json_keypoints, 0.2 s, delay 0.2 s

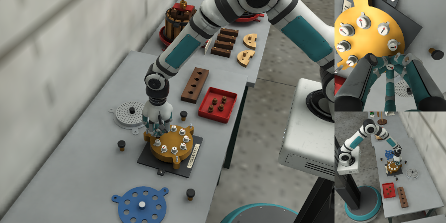R 582 95 94, 0 0 -100, 93 -37 0, 12, tips 0 -13 146, 13 -4 146, 8 11 146, -8 11 146, -13 -4 146. Base. Camera 230 870 1010, 27 -67 -69, -92 -39 2
{"arm": {"points": [582.0, 95.6, 213.7, 567.3, 101.1, 93.7, 596.5, 89.4, 93.7], "thumb": [0.0, -13.0, 145.9], "index": [12.9, -4.4, 145.8], "middle": [8.4, 11.3, 145.5], "ring": [-8.5, 11.4, 145.6], "little": [-12.7, -4.2, 145.7]}, "base": [0.0, 0.0, 0.000]}

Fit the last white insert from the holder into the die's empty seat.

{"arm": {"points": [581.6, 95.7, 204.1, 572.2, 99.1, 84.1, 590.7, 91.7, 84.1], "thumb": [0.0, -1.0, 138.9], "index": [-4.0, -1.0, 134.8], "middle": [-0.6, 0.3, 137.5], "ring": [2.0, -2.8, 135.5], "little": [3.5, 0.6, 135.8]}}
